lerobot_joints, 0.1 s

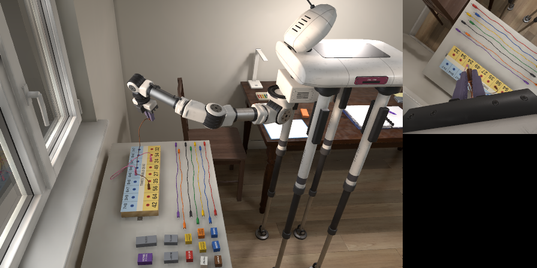R joints -27 98 76 53 -107 -109 -83, 853 -54 1100, -20 -25 -95, -77 64 -1, 11. Torso joints 673. Base. Camera 734 1275 1907, -8 -82 -56, -100 8 2
{"j1.pos": -26.6, "j2.pos": 97.9, "j3.pos": 75.5, "j4.pos": 53.1, "j5.pos": -107.2, "j6.pos": -108.9, "j7.pos": -83.1, "grip.pos": 10, "t1.pos": 673.1, "forward.pos": 0.0, "left.pos": 0.0, "turn_left.pos": 0.0}

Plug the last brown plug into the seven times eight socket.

{"j1.pos": -27.0, "j2.pos": 103.6, "j3.pos": 79.8, "j4.pos": 50.9, "j5.pos": -101.3, "j6.pos": -109.1, "j7.pos": -64.7, "grip.pos": 0, "t1.pos": 671.5, "forward.pos": -0.1, "left.pos": 0.0, "turn_left.pos": 0.0}
